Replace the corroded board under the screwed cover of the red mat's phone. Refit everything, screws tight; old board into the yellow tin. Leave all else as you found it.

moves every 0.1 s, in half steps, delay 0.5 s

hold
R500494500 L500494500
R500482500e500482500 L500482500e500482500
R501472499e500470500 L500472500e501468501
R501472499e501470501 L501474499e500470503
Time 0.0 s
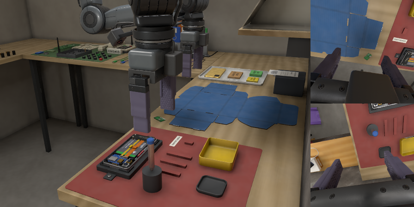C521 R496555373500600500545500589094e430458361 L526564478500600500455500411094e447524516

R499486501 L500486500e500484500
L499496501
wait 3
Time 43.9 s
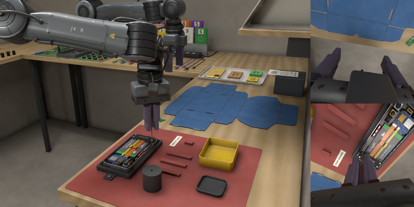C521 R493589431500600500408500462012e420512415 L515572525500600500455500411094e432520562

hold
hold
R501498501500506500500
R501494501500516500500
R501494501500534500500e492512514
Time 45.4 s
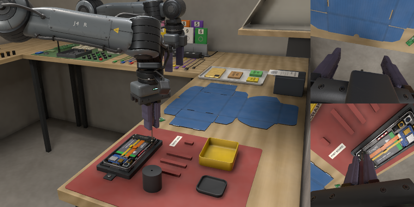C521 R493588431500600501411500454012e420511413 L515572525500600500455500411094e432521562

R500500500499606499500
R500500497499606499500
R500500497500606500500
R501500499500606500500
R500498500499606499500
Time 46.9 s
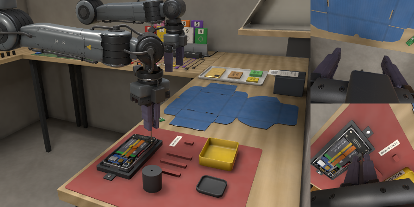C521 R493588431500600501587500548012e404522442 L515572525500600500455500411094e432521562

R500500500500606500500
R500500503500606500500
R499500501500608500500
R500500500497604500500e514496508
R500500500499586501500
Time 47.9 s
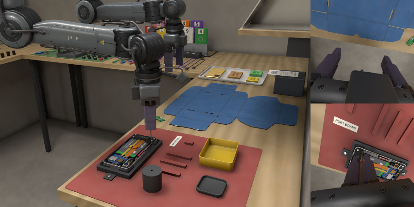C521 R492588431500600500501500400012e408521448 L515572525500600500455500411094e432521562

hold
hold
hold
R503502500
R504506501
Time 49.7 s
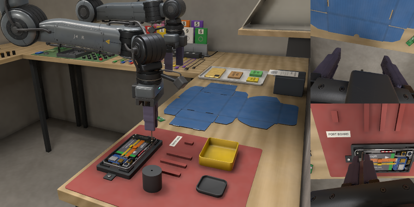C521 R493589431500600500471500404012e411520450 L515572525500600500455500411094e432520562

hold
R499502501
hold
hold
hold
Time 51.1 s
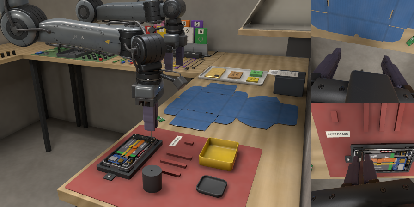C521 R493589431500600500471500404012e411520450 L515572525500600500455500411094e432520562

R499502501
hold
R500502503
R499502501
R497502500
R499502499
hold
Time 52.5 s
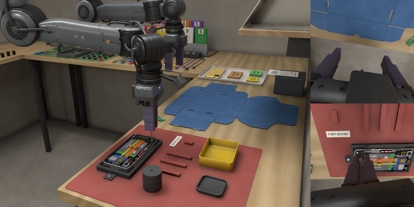C521 R493589431500600500471500404012e411520450 L515572525500600500455500411094e432520562

R497502500500498500500
R497502500500486500500
R497502500500474500500
R497502500500470500500
R499502499500468500500
R500502500500468500500
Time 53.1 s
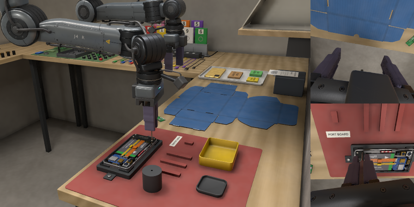C521 R493589431500600500471500404012e412520450 L515572525500600500455500411094e432520562

R500502500499468501500
R499502501499468501500
R499502501500472500500
R499504501500482500500
R500506500
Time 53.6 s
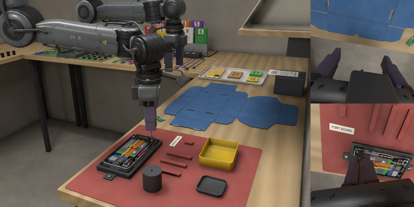C521 R493589431501600500493500400012e410521449 L515572525500600500455500411094e432520562

hold
hold
hold
R497504500
R497502500500498500500
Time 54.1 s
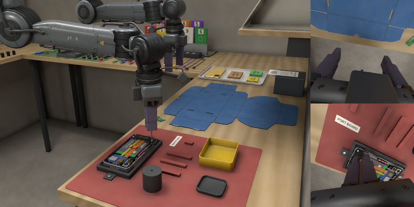C521 R493589431500600499520499402012e408521448 L515572525500600500455500411094e432520562

R497502500500488500500
R497502500500476500500
R497502500501470501500
R499502499500468503500
R500502500499468501500
R500502500500468500500
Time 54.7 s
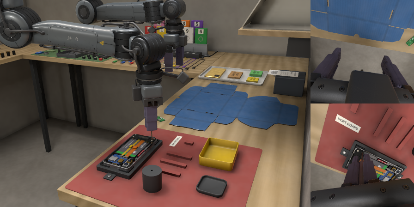C521 R493589431500600500522500402012e408521447 L515572525500600500455500411094e432520562

R500502500500468500500
R499502501500472500500
R500504500500482500500
R499506499
hold
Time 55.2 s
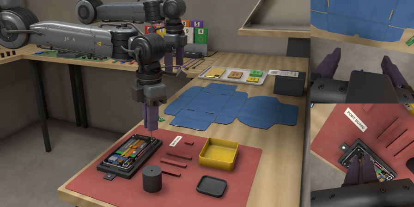C521 R493589431500600500549500413012e407521446 L515572525500600500455500411094e432520562

hold
R500494500
R500486500500498500500
R506484503500478500500
R510488507500452500500
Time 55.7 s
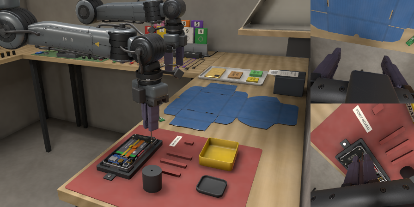C521 R493589431500600500564500423012e406521446 L515572525500600500455500411094e432520562

R514492511500426500500
R517496514500408500500
R517498517500400500500
R517500517500400500500
R517500517501400501500
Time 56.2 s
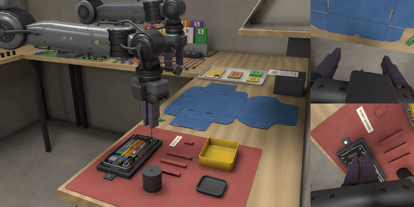C521 R493586432500600500573500431012e405521445 L515572525500600500455500411094e432520562

R517498517501400501500
R517496517501400499500
R517498517501404499500
R514500514501420501500
R511498511500440500500
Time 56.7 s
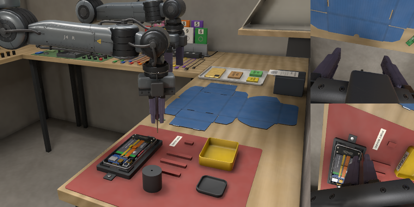C521 R498586436500600499599500515012e407521443 L515572525500600500455500411094e432520562

R506500506500468500500e514498491
R500500500500490500500
hold
hold
hold
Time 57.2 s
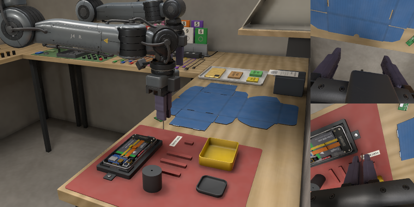C521 R502585440500600500553500585012e412520442 L515572525500600500455500411094e432520562

hold
hold
R494490494
R484480487
R469490475
R457506463
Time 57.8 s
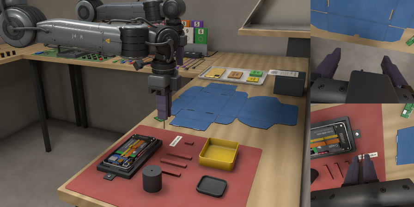C521 R502585441500600500545500589012e414520441 L515572525500600500455500411094e432521562

R463518469
R480520483
R493512493
hold
hold
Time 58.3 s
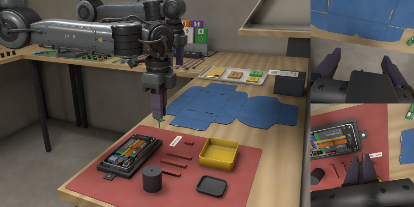C521 R497583436500600500545500589012e410521442 L515572525500600500455500411094e432521562

hold
R500500500
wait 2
R500500500500522500500
R500502497500548500500
R499504496500570500500
R499504493500588500500
R500504494500596500500
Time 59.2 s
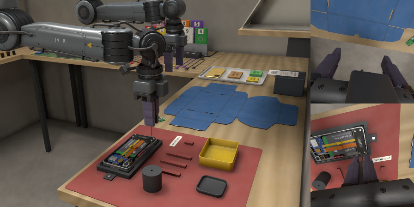C521 R493586433500600500545500589012e405522441 L515572525500600500455500411094e432521562

R500504494500596500500
R497504494499596501500
R497504494497594500500
R499502496499578499500
R499502496500556500500
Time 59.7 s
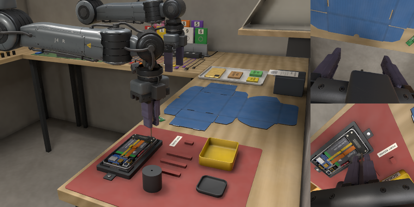C521 R493587432500600500583500555012e404522442 L515572525500600500455500411094e432521562

R499502499500530500500
R500500500
hold
R500500500500500500500
hold
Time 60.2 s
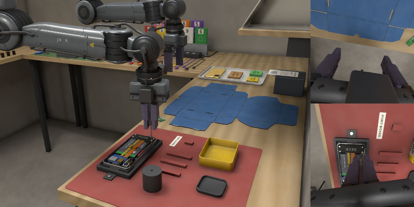C521 R493588431500600500597500477012e404522444 L515572525500600500455500411094e432521562

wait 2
R501500501
R503504503
R503506503
R500504500
R500502500
hold
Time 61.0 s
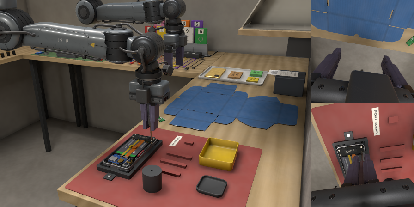C521 R493588430500600500591500458012e404522444 L515572525500600500455500411094e432521562

hold
R500502500500474500500
R500502500500446500500
R500502500500424500500
R500502500500404500500
R500502500500396500500
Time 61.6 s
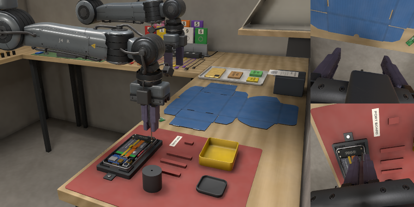C521 R493589431500600500591500458012e404522444 L515572525500600500455500411094e432521562

R501502499500394500500
R503502500500394500500
R501502501500394500500e516496479
R501502501500394500500
R500502500500394500500
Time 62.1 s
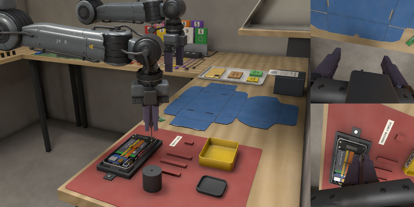C521 R493589431500600500599500513012e404522443 L515572525500600500455500411094e432521562

R500502500500394500500
R501502501500394500500
R500502503499394501500
R500502503500394500500
R499502501501394501500
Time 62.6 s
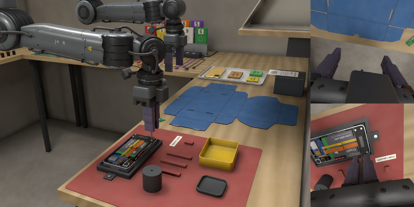C521 R493589431500600500541500591012e406521438 L515572525500600500455500411094e432521562

R499502501500396500500
R499502501500396500500
R499502501500394500500
R499502501500394500500
R500502500500396500500
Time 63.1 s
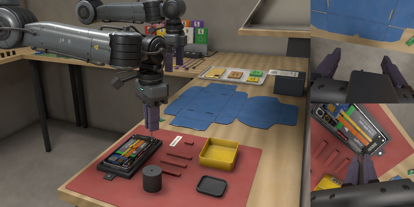C521 R493589431500600500444500583012e412519431 L515572525500600500455500411094e432521562

R500502500500396500500
R500502500500396500500
R500502500500396500500e514480469
R500502500500398500500
R500502500500416500500
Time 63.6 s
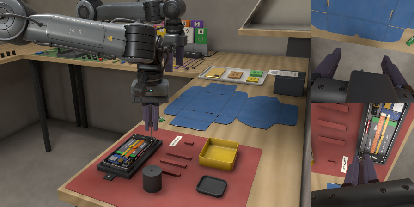C521 R493589431500600500400500496012e419514417 L515572525500600500455500411094e432521562

R500502500500438500500
R500502500500466500500
hold
hold
R499498501500508500500
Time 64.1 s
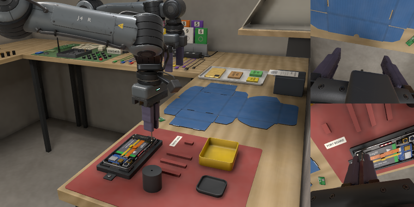C521 R493589431500600500441500419012e424507407 L515572525500600500455500411094e432521562

R499494501500518500500
R501494501500536500500
R504496501500556500500
R501498501499580499500
R501498501499598499500e482524533
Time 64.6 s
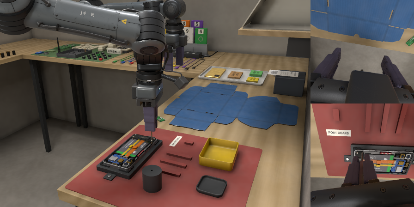C521 R493589431500600500477500403012e425505404 L515572525500600500455500411094e432521562

R501500501500606500500
R501502501500608500500
R500500500499606499500
R500500500500606500500e480524548
R501500501500608500500e476528564
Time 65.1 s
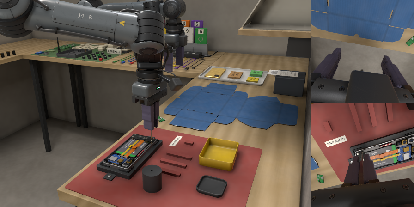C521 R493588431500600500437500422012e423507407 L515572525500600500455500411094e432521562

R501500501499608501500e472528568
R500500500497608500500
R500500497499608499500
R500500497499606499500
R501500499500606500500
